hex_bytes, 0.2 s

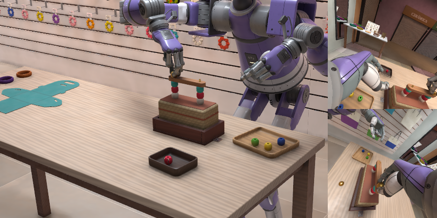R 6 532 1696, 0 100 0, 48 0 -88, 13, tips 16 33 124, 23 61 126, 6 61 126, -10 42 57. L 220 509 1557, -78 57 25, 30 0 95, 22, tips 15 -21 124, 15 -73 125, 6 -43 74, -10 -40 66. Base. Camera 736, -2 36 93, 100 5 0

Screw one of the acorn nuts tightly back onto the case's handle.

8067FF8048087FEAFCFED80080080080080080080080080080080C7F8800800800800800800C61800800800800800800800800800800800800800800800
